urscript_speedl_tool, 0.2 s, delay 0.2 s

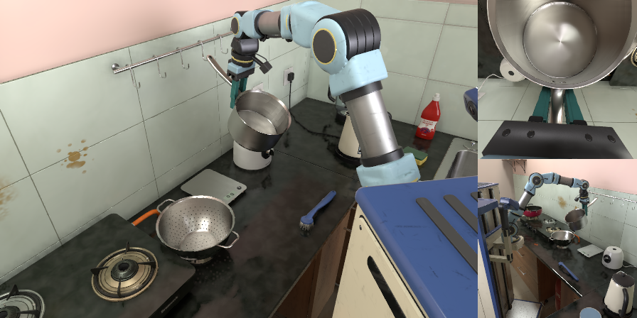R -18 449 984, -15 98 11, -67 -1 -74, 20. Camera 857, -1 56 83, 100 3 0

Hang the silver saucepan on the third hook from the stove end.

speedl(in_tool([-0.113, 0.004, 0.020, 0.00, 0.00, -0.04]), a=5)
rq_move(255)
